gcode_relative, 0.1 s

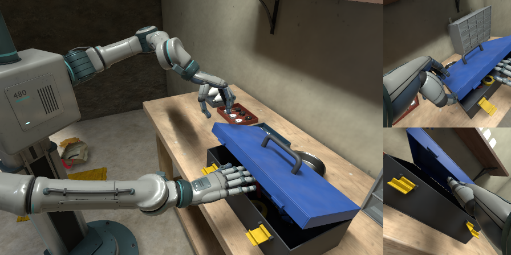R 720 99 91, 40 44 -80, 53 60 60, 26, tips 56 104 74, 27 140 92, 4 149 98, -17 141 92, -40 121 80. L 612 261 243, 32 -17 -93, -79 -59 -16, 47, tips 15 -15 122, 21 -76 123, 4 -78 123, -13 -78 119, -28 -80 107. Camera 866 -337 607, -42 72 -55, 87 50 -1

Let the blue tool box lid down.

T1 G91 G1 X0.0 Y0.0 Z0.0 A0.0 B0.0 C0.0 S27.1
T2 G91 G1 X17.4 Y-1.9 Z3.7 A-0.3 B-0.1 C1.5 S39.8
T2 M100 (thumb) 0.5 -4.5 -1.0
T2 M100 (index) 0.0 2.8 0.0
T2 M100 (middle) 0.0 2.0 -0.5
